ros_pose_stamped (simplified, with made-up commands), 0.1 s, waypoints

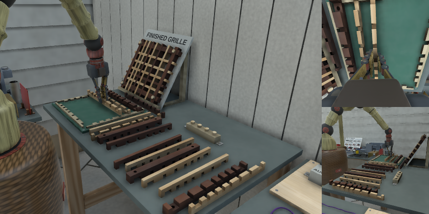R 377 566 906, 8 2 -100, -93 -36 -8, 11. Base. Camera 277 -703 1386, 28 88 -39, 96 -29 2
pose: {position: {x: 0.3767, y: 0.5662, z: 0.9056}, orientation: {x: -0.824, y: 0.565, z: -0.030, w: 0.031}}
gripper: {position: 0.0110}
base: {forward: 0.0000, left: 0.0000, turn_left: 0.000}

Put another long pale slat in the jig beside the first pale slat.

pose: {position: {x: 0.3749, y: 0.5663, z: 0.8988}, orientation: {x: -0.824, y: 0.565, z: -0.030, w: 0.031}}
gripper: {position: 0.0002}
base: {forward: 0.0001, left: 0.0009, turn_left: 0.000}
